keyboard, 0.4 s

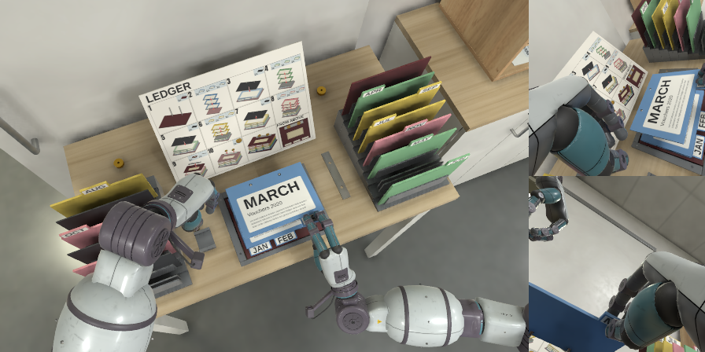R 111 998 285, -37 5 93, 2 -100 6, 0, tips 22 47 154, 32 66 153, 5 67 153. L -139 856 261, 0 100 0, -37 0 -93, 13, tips 21 -41 153, 33 -75 155, 9 -75 154. Base. Camera 1114, -1 93 38, 100 1 0

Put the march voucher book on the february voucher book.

R> f11
